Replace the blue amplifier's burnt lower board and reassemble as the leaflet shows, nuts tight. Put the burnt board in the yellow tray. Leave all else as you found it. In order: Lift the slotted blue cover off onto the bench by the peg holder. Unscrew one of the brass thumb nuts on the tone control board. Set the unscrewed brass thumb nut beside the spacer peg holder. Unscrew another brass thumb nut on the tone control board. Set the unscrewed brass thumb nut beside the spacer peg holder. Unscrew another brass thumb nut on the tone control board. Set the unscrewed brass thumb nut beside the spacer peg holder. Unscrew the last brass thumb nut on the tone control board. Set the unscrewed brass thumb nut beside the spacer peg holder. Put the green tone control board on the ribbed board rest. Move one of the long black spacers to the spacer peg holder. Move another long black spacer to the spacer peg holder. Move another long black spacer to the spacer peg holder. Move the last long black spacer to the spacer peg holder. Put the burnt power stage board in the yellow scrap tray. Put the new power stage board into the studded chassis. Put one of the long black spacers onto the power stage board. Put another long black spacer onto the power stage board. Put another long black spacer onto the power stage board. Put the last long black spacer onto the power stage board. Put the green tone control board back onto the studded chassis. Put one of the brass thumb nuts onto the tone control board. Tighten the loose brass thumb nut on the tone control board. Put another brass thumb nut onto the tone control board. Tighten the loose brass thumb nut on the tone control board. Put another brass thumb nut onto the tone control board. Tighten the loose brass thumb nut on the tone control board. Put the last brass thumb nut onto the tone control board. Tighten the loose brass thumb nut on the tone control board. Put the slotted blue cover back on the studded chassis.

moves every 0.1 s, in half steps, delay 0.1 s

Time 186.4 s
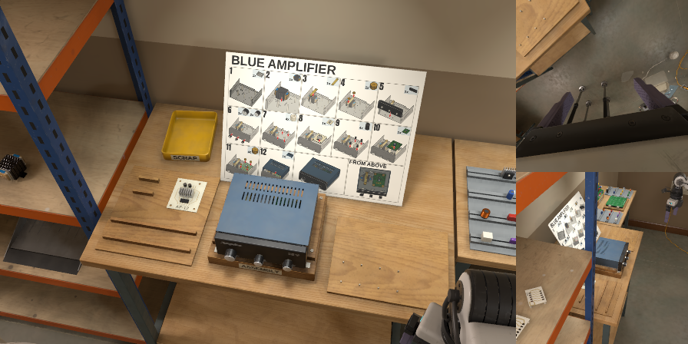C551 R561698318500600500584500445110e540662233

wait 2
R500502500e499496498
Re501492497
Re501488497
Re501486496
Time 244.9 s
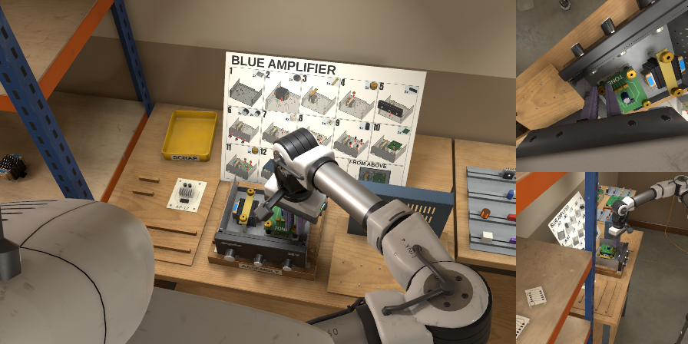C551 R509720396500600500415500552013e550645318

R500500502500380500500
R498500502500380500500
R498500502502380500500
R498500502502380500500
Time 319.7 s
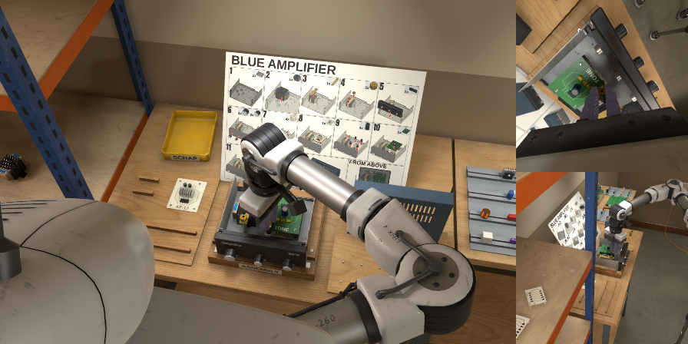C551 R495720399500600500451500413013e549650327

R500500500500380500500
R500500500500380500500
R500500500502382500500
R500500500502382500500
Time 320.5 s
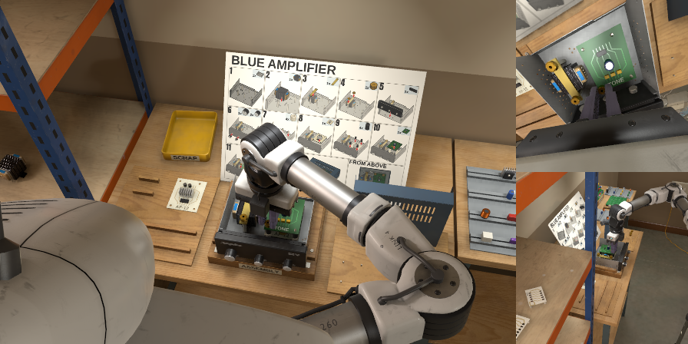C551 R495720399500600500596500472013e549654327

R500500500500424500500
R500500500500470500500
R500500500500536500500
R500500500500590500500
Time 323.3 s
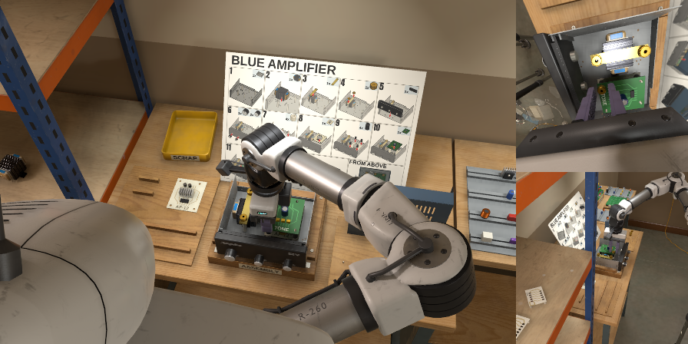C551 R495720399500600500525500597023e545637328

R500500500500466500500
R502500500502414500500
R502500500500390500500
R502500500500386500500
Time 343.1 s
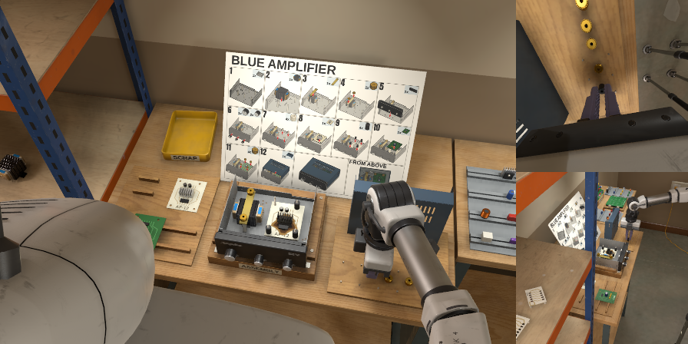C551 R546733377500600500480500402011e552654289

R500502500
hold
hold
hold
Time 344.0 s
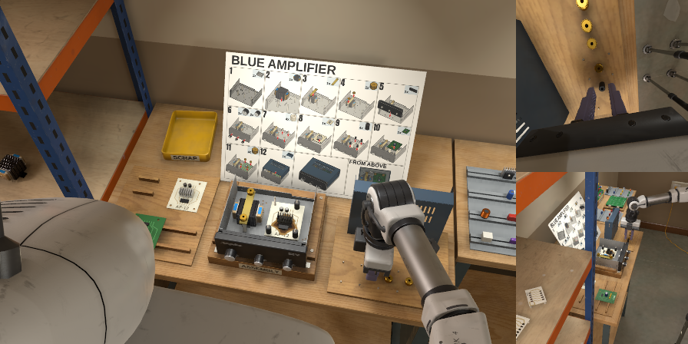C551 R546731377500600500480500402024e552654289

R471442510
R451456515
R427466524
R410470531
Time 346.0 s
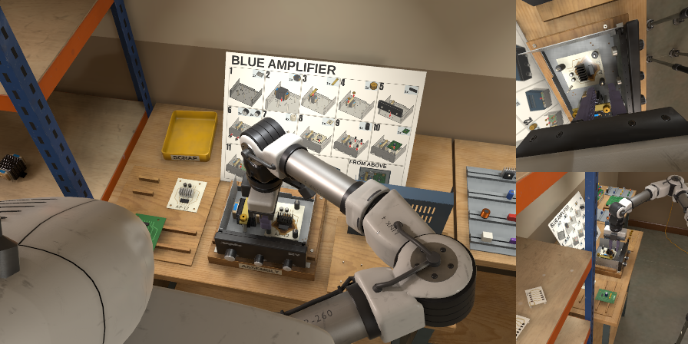C551 R495718399500600500480500402024e548644327

R500526500
R500514500
R500508500
hold
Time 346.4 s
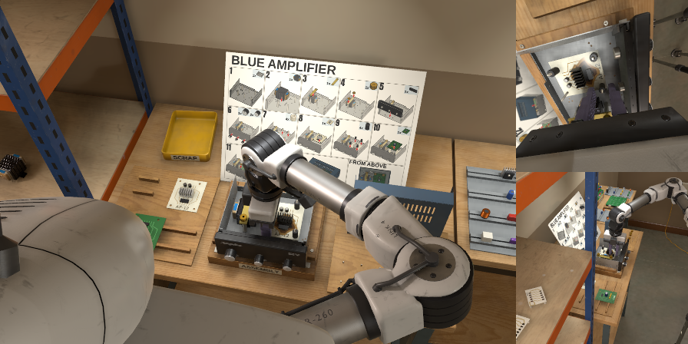C551 R495724399500600500480500402024e548647328

hold
R500500500500500500484
hold
hold
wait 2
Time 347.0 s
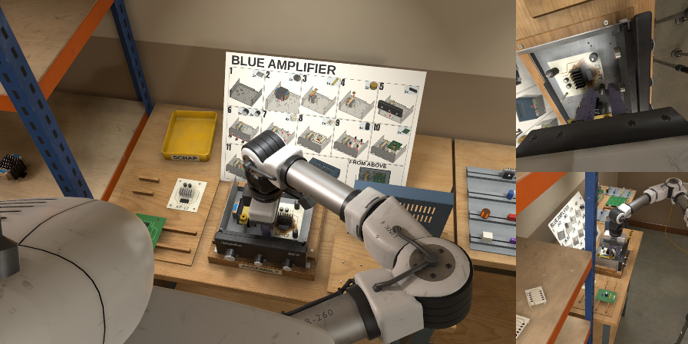C551 R495725399500600500480500402024e548647328

hold
hold
R500500500500500500497
R500500500500500500497
R500500500500500500497
R500500500500500500497
R500500500500500500497
R500500500500500500504
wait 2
R500488500
R500472500
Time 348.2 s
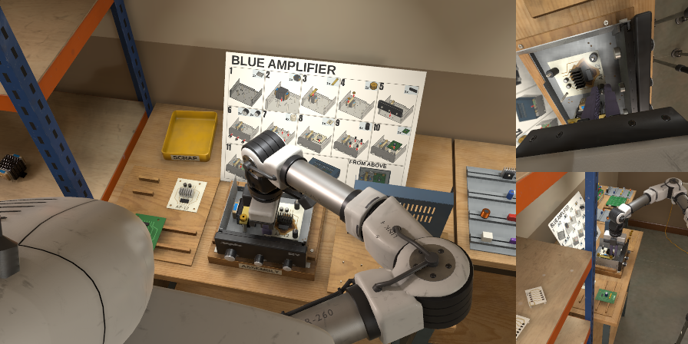C551 R495724399500600500480500402011e548647328

R500454500
R502442500
R508444496
R521454491
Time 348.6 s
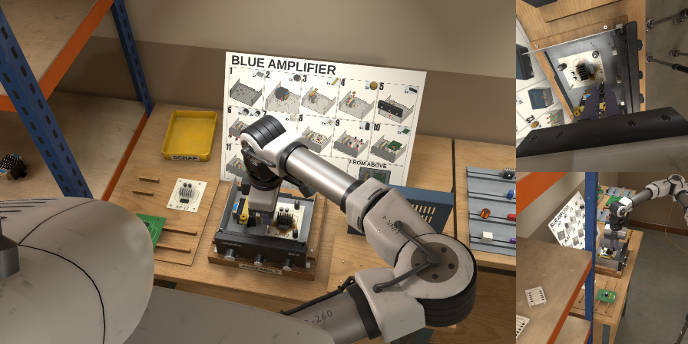C551 R495714399500600500480500402011e548643327

R545470480
R570486470
R592496459
R609498452
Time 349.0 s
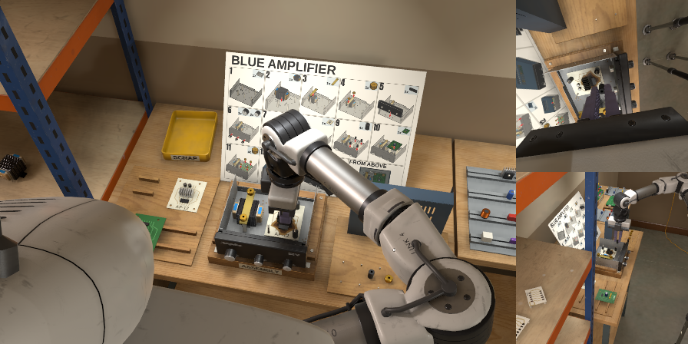C551 R504708395500600500480500402011e549640317

R615500448
R611502450
R594504457
R574510468
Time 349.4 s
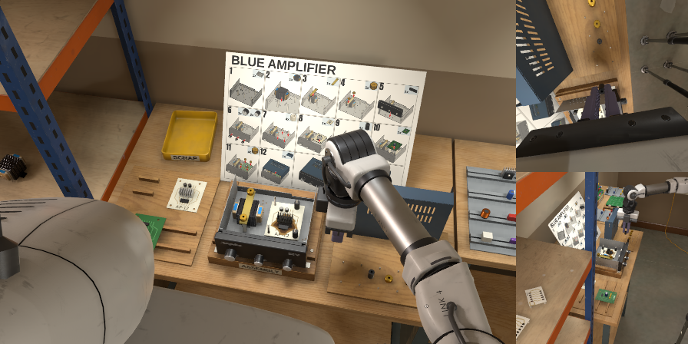C551 R531708383499600500480500402011e551642297

R549528479
R529546488
R510560495
R502566500
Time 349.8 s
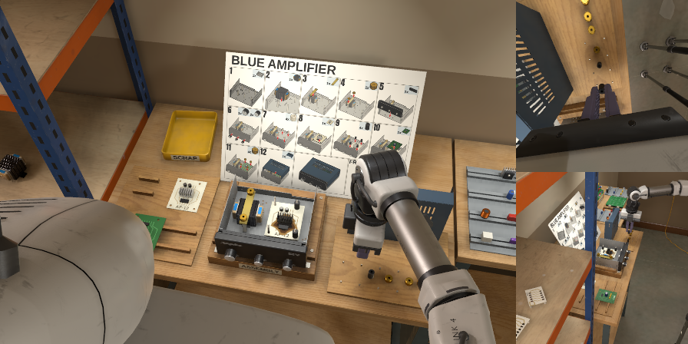C551 R540714378499600500480500402011e551646290

R500566502
R500564502
R500552500
R500538500500502498513
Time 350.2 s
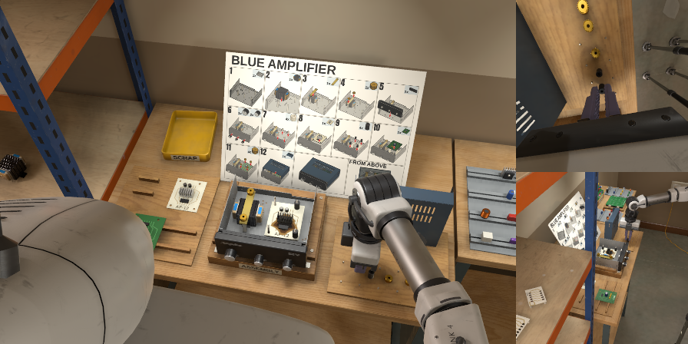C551 R540730378499600500480499402011e552653291

R500520500
R500506500
hold
hold
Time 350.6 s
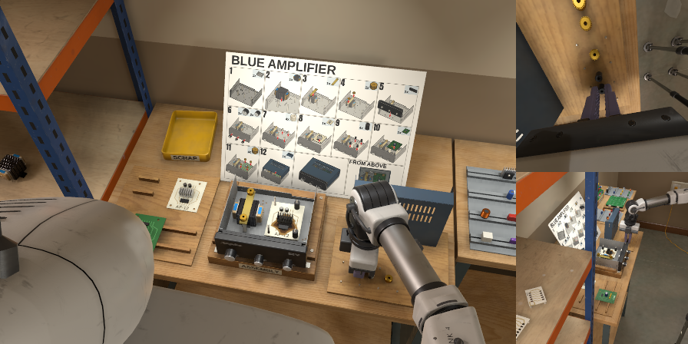C551 R540734378500600500479500402011e553655292

hold
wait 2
R500482500
R498460500e498490492
R494440504e496476498
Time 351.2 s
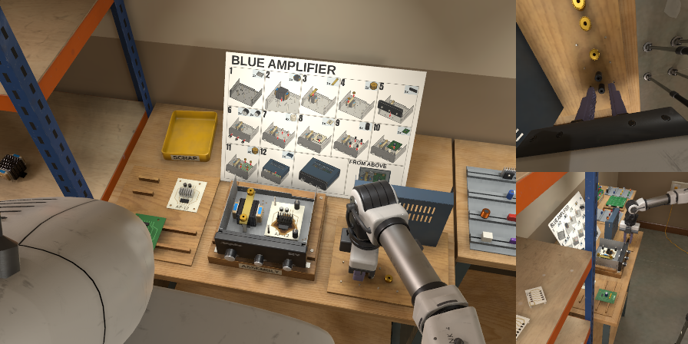C551 R540733378500600500479500402024e552655291

R487434509
R473442523
R454454536
R435462553
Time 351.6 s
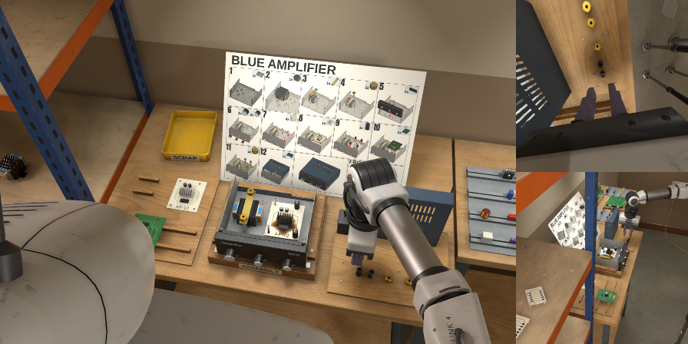C551 R538721380501600500479500402024e552649293

R422468568
R423482584
R431494594
R443500591
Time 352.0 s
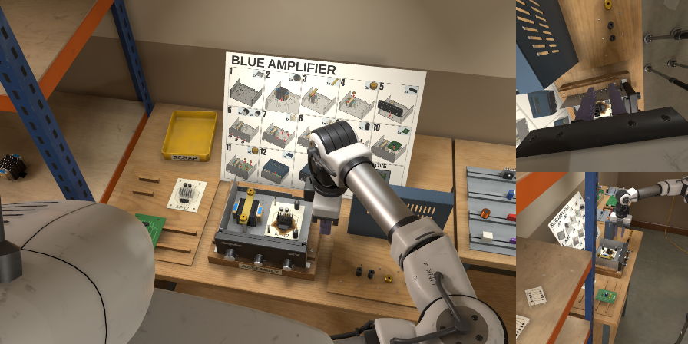C551 R522713395501600500479500402024e551645311

R454502578
R467502554502500502500
R480500535
R491500518
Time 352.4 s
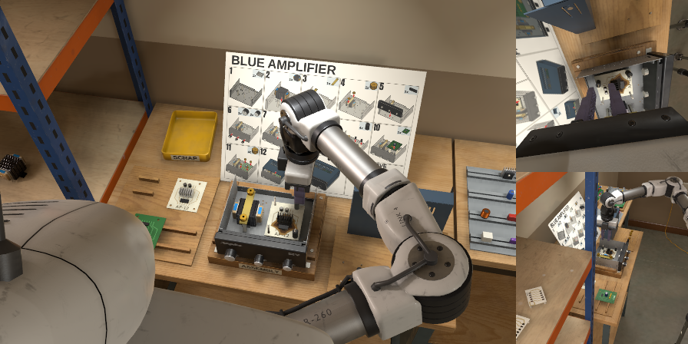C551 R512713412500600499479499402024e547646330

hold
hold
hold
R500514500
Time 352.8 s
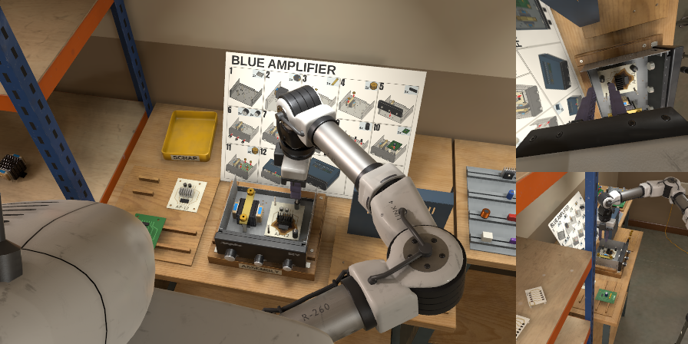C551 R510713414500600500479500402024e546646332

R500530500
R500540500
R500542500
R498534500
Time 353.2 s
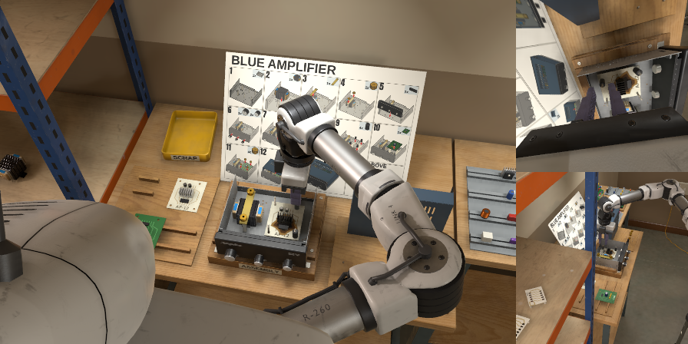C551 R510719414500600500479500402024e547649332

R500526500
R500516498
R500508500
hold
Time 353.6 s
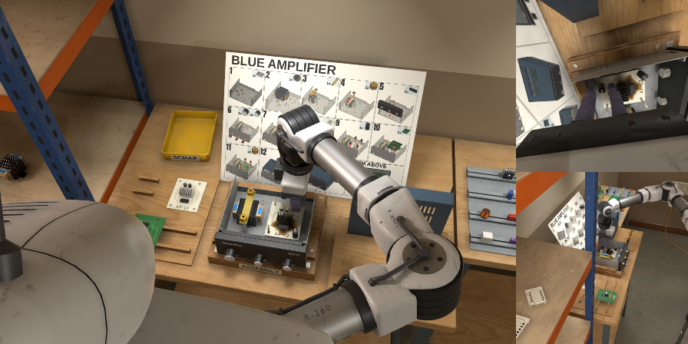C551 R510724414500600500479500402024e547652333

hold
R500500500500500500483
hold
R500502500
hold
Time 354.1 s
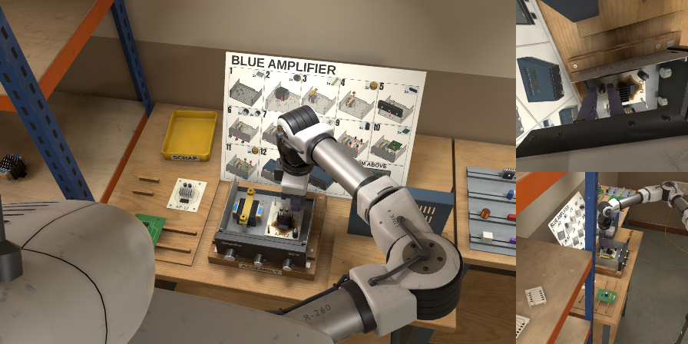C551 R510725414500600500479500402013e547652333

hold
hold
hold
R500502500500500500504
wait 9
R500488500
R500472500
R500454500
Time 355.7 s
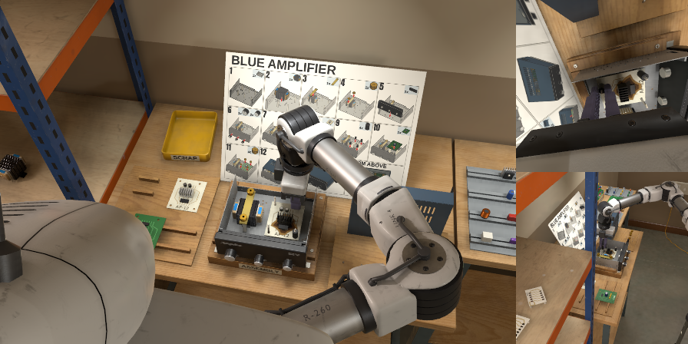C551 R510724414500600500479500402011e547651333

R502442498
R506444492
R511454485
R522470467
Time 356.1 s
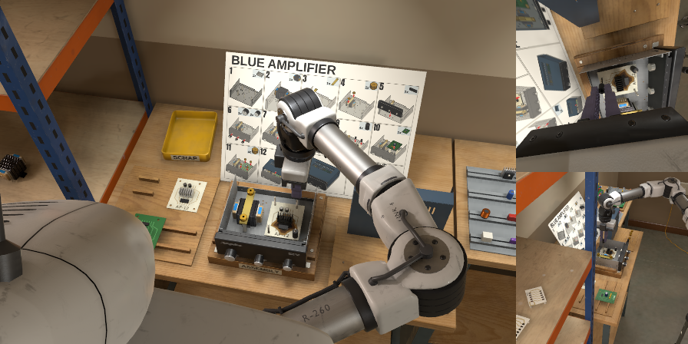C551 R511713414500600500479500402011e547646331

R539484446
R554494425
R563498411
R565500407
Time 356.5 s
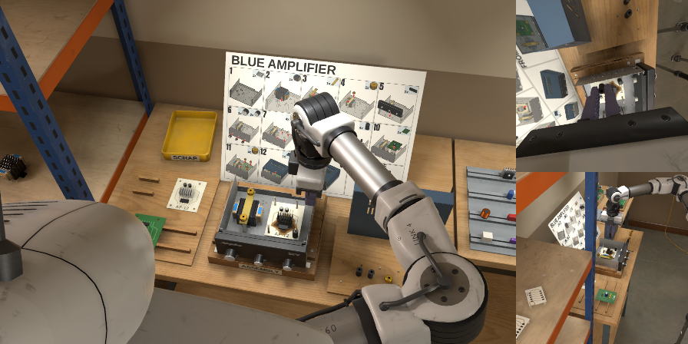C551 R519708402500600501479500402011e550643318

R561502413498498500500
R550508431
R535518450
R522536469
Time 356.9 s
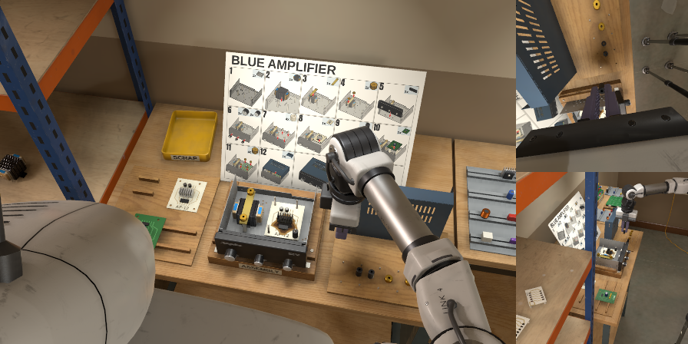C551 R531709384500600500480500402011e551644296

R511550485
R504560494
R502562500
R500562502
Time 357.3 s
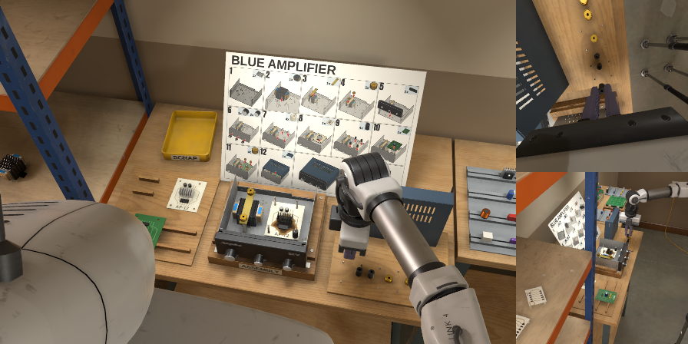C551 R534719380500600500480500402011e552649292

R500560502
R500550500
R500534500502500500513
R500518500
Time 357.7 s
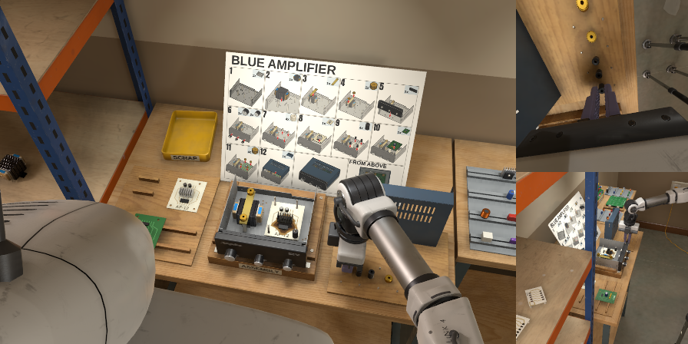C551 R535730380500600500480499402011e553655293

hold
hold
hold
hold
